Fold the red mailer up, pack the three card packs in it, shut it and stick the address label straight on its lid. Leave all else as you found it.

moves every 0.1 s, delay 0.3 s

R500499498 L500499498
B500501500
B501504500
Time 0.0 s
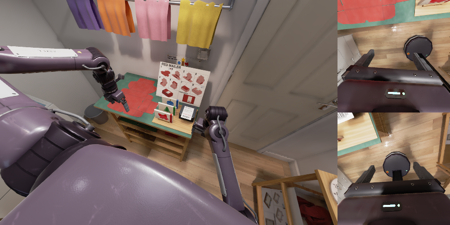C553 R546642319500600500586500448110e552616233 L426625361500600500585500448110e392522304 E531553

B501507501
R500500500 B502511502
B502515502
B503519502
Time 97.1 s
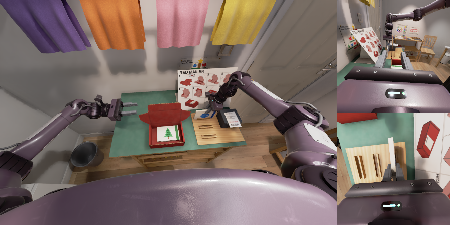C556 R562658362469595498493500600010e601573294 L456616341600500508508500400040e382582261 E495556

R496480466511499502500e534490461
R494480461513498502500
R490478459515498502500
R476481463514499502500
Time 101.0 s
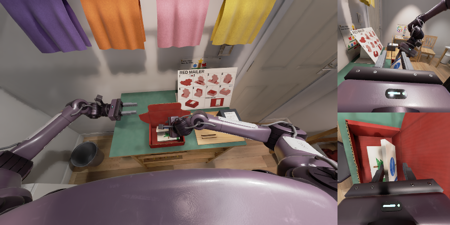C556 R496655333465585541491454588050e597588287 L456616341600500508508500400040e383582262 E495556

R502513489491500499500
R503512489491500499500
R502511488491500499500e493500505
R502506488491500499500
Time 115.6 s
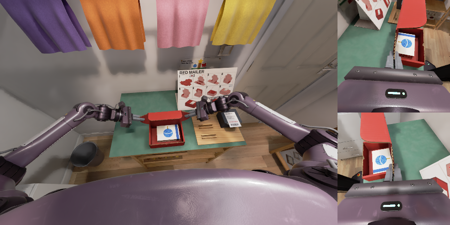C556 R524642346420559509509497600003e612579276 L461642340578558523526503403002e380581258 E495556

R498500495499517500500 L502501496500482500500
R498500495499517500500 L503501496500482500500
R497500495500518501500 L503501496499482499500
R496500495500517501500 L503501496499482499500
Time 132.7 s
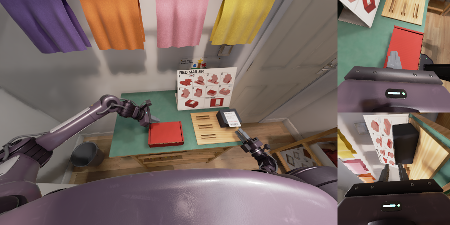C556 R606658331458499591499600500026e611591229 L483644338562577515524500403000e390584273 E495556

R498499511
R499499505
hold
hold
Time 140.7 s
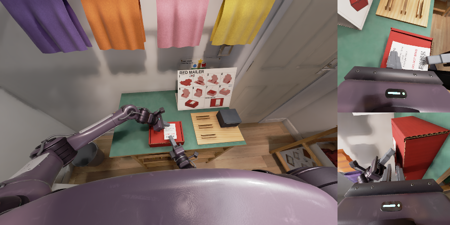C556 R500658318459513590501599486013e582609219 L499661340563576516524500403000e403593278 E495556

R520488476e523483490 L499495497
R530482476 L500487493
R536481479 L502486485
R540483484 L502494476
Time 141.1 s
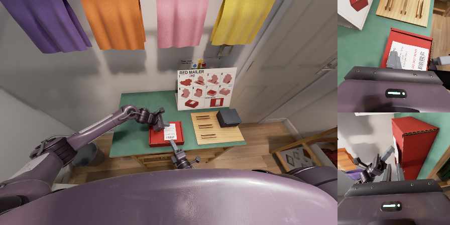C556 R502656311459513590501599486013e585606214 L499661340563576516524500403000e403593278 E495556

R543485490 L501503477
R544489495 L501509485
R545491499 L501512493
R542491500e525472511 L500513498
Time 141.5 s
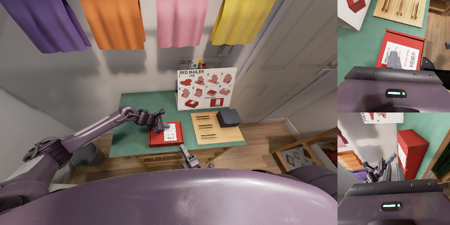C556 R517649301459513590501599486013e599593210 L499657333562577516524500403000e399593274 E495556

R526494500 L500507499
L498503498
L498495497
R498499499500500500500 L499487493
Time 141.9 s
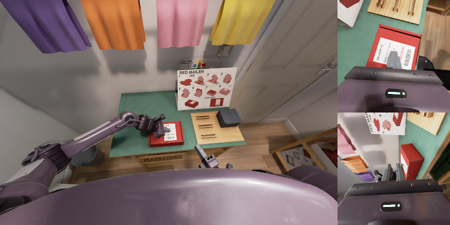C556 R537644300459513590501599486013e612580213 L499661330563576516524500403000e399594272 E495556

R499499498 L501486485
L501494477
L501502478
L501508485
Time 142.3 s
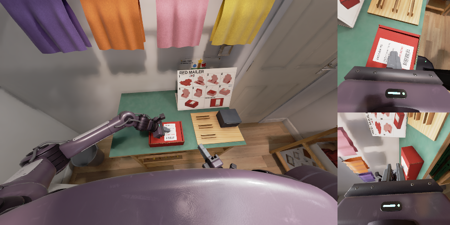C556 R539644300459513590501599486013e613579214 L499659328562577516524500403000e398594271 E495556

L500512492
L499513498
L500508499
hold
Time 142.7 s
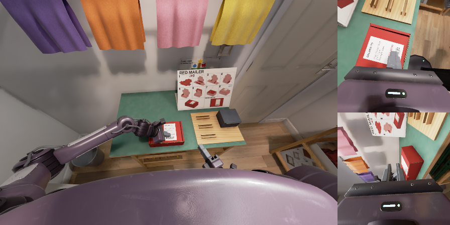C556 R539644300459513590501599486013e613578214 L500659321562577516524500403000e395594268 E495556

hold
R500500500
hold
hold
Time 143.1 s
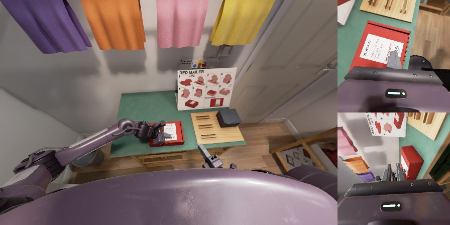C556 R539644300459513590501599486013e613579214 L500662321563576516524500403000e396595267 E495556

hold
hold
hold
R499500499
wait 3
R503497499500500500540 L498489498500500501540e496494504
R506495498500500500540 L494473498500500501540
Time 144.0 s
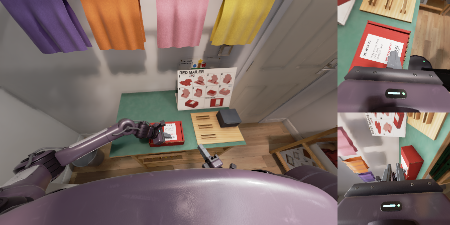C556 R539644301459513590501599486013e613579214 L500662321563576516524500403000e396595267 E495556

R507495497500500500540 L482467499500500500540
R506495497501500500540 L469473496499500500540
R505494496501500500540 L460478495500500499540
R506494497500500500540 L457481495500500499540
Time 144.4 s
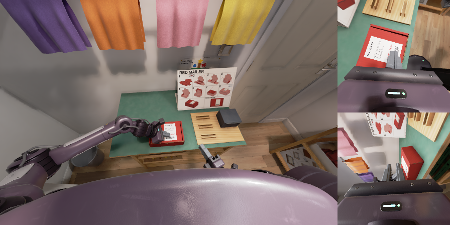C556 R540643300459513590501599486013e614577214 L498654320562577516524501403007e393593267 E495556

R506495498500500500540 L457483496500501500536
R506496498e506495508 L458483496
R507495498e507494511 L458483496500500500500
R507495498e506494509 L461484497
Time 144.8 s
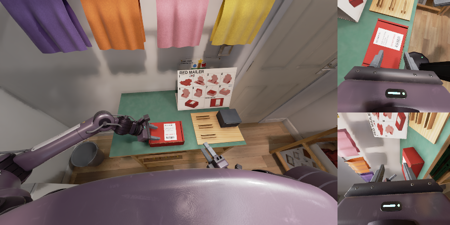C556 R544641299459513590501599486053e617574216 L481645319563576516525500403065e382583261 E495556

R504497498e503497505 L476490497
L492497498
hold
hold
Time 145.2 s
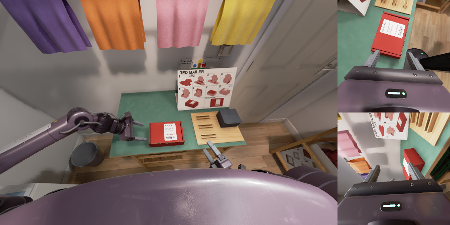C556 R546639298459513590501599486080e619571219 L463638318562577516525500403079e373571251 E495556

R501500499
hold
hold
hold
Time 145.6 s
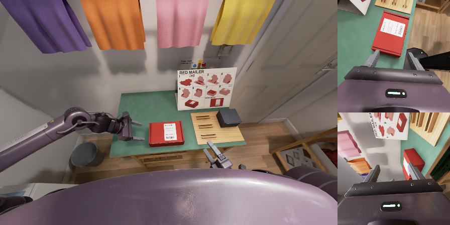C556 R546639299459513590501599486080e619571220 L462638317562576516524500403079e372569250 E495556

hold
hold
hold
hold
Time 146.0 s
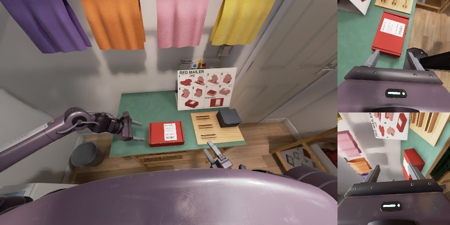C556 R546639299459513590501599486080e620571220 L462638317562577516524500403079e372569251 E495556

hold
hold
hold
hold
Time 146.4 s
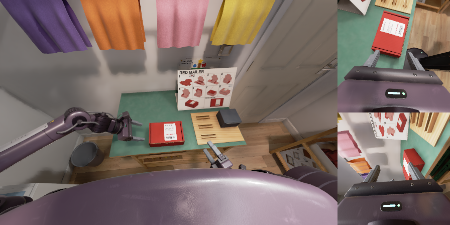C556 R546639298459513590501599486080e619571220 L462638317562577516524500403079e372569250 E495556

done
